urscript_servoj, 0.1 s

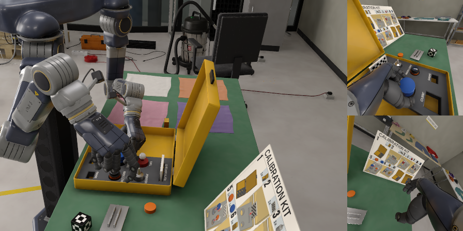R joints 65 65 -31 87 54 -103 -9, 481 -471 292, 0 0 -100, 100 0 0, 62, tips 15 8 125, 23 85 125, 6 85 125, -10 40 66, -22 39 60. L joints 74 -2 -119 108 15 -63 27, 303 -151 59, -27 -51 -82, -89 46 0, 40, tips 15 -8 125, 15 -84 126, 6 -43 72, -10 -41 62, -21 -39 57. Torso joints 584. Base. Camera 801 -965 771, -31 81 -50, 92 39 6
servoj([1.1346, 1.1398, -0.5329, 1.5225, 0.9357, -1.8002, -0.1576]) # right
rq_move(91) # right
set_thumb([0.015, 0.008, 0.125]) # right
set_index([0.023, 0.085, 0.125]) # right
set_middle([0.006, 0.085, 0.125]) # right
set_ring([-0.010, 0.040, 0.066]) # right
set_little([-0.022, 0.039, 0.060]) # right
servoj([1.2961, -0.0414, -2.0827, 1.8833, 0.2643, -1.0953, 0.4768]) # left
rq_move(148) # left
set_thumb([0.015, -0.008, 0.125]) # left
set_index([0.015, -0.084, 0.126]) # left
set_middle([0.006, -0.043, 0.072]) # left
set_ring([-0.010, -0.041, 0.062]) # left
set_little([-0.021, -0.039, 0.057]) # left
set_torso([0.584])
set_base([0.000, 0.000, 0.0000])

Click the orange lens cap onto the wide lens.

rq_move(90) # right
set_thumb([0.015, 0.009, 0.125]) # right
rq_move(149) # left
set_middle([0.006, -0.043, 0.073]) # left
set_ring([-0.010, -0.041, 0.065]) # left
set_little([-0.021, -0.039, 0.059]) # left
set_base([0.000, 0.000, -0.0001])
